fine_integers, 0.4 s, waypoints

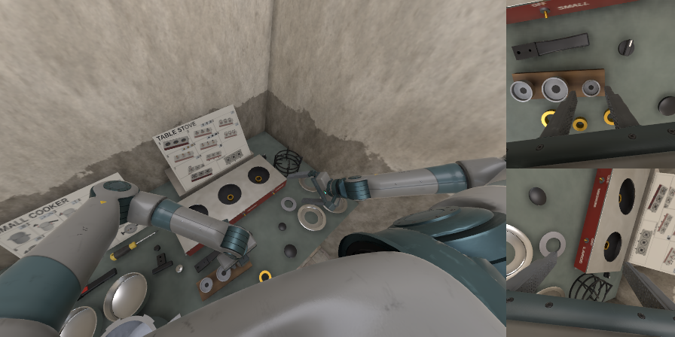R 434 -364 187, 60 37 -71, 64 32 70, 128. L 267 -28 97, 0 0 -100, 30 -95 0, 54. Base. Camera 125 -30 852, 58 -22 -78, -35 -94 0
43363,-36405,18692,13563,22480,9503,12800,26714,-2791,9680,-31040,-4713,22,5404,0,0,0

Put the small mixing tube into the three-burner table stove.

48567,-34284,15918,22077,16249,8909,12800,26717,-2792,9674,-31041,-4712,25,5404,7,-10,-7
